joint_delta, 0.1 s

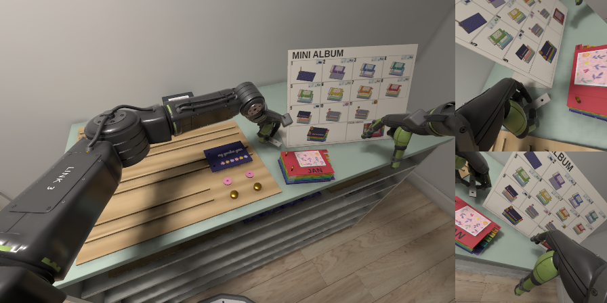R joints 85 73 -79 101 78 -61 20, 521 -366 897, 0 0 -100, 98 19 0, 96, tips 15 -12 123, 23 104 125, 6 106 126, -10 40 66, -22 39 59. L joints 83 7 -87 63 69 -53 26, 610 -80 825, 0 -3 -100, -81 59 -2, 6, tips 18 -32 107, 18 -60 108, 6 -44 65, -10 -42 58, -22 -41 53. Torso joints 307. Base. Head 6 46. Camera 103 5 1277, 69 7 -72, 10 -100 0

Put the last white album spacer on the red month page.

Rt500500501i500502500m500500500r500500500l500500500 L511511516515529486457494t500498498i500504498m500500500r500500500l501501500 B500500500
